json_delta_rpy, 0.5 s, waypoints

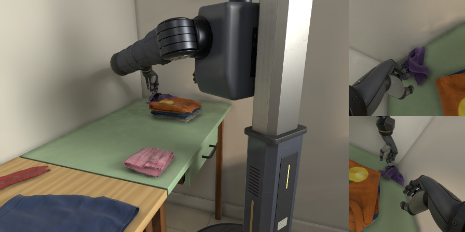R 496 -172 952, 29 3 -96, 95 8 29, 23, tips 15 28 124, 21 66 126, 4 66 126, -12 66 121, -27 68 109. L 688 -1 899, -1 0 -100, -70 71 1, 23, tips 15 -28 124, 21 -66 125, 4 -66 125, -12 -66 122, -27 -69 109. Base. Camera -564 622 1201, 82 -49 -31, -52 -85 -4

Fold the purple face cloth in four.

{"right": {"position": {"x": 0.0, "y": -0.2, "z": 0.0}, "thumb": {"thumb_x": 0.4, "thumb_y": 0.3, "thumb_z": -0.4}, "index": {"index_x": 0.0, "index_y": 0.2, "index_z": -0.2}, "middle": {"middle_x": -0.1, "middle_y": 0.1, "middle_z": 0.2}, "ring": {"ring_x": 0.0, "ring_y": 0.6, "ring_z": 0.0}, "little": {"little_x": 0.1, "little_y": -0.2, "little_z": 0.0}}, "left": {"position": {"x": 10.9, "y": -19.8, "z": -63.7}, "rotation": {"roll": -0.3, "pitch": -0.3, "yaw": -1.3}, "grip": 0.25, "thumb": {"thumb_x": -0.2, "thumb_y": 0.4, "thumb_z": 0.0}, "index": {"index_x": 0.1, "index_y": -0.4, "index_z": -0.2}, "middle": {"middle_x": 0.0, "middle_y": -0.5, "middle_z": 0.0}, "ring": {"ring_x": -0.5, "ring_y": -0.5, "ring_z": -0.4}, "little": {"little_x": 0.4, "little_y": 0.5, "little_z": -0.1}}, "base": {"forward": 0.1, "left": 0.0, "turn_left": 0.0}}
